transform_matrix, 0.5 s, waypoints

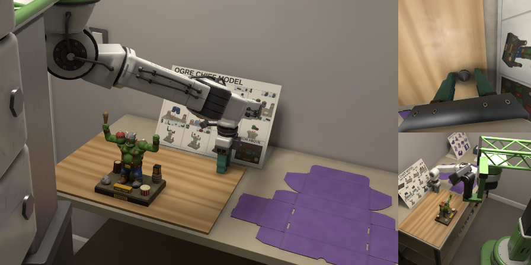R 767 -390 863, 0 0 -100, 94 -35 0, 46. Base. Camera -626 -253 1651, 90 -3 -43, 0 -100 7
matrix: 0.353 0.936 -0.002 0.767 0.936 -0.353 0.003 -0.390 0.002 -0.003 -1.000 0.863; gripper: 0.046
base: 0.000 0.000 0.000

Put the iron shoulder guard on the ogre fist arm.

gripper: 0.037
